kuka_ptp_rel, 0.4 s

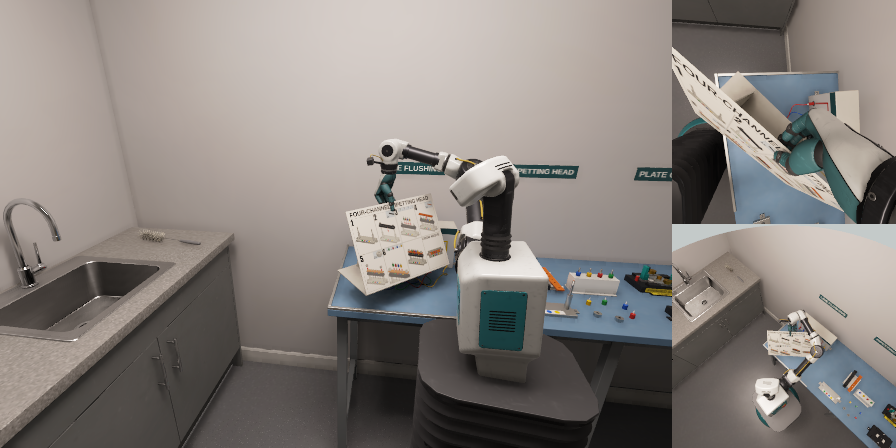R joints 13 122 80 -59 103 -153, 318 -446 351, -49 36 -79, 65 -46 -61, 0, tips 16 39 124, 23 52 125, 6 50 126, -12 48 121, -27 48 109. Torso joints 275. Base. Camera 198 808 746, 24 -91 -34, -97 -26 0

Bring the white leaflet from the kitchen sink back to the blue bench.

PTP_REL {A1 -0.47, A2 0.24, A3 -0.20, A4 0.26, A5 -0.25, A6 -0.14}
GRIP(0.5)
SET_base({forward -108.4, left -2.1, turn_left -7.76})
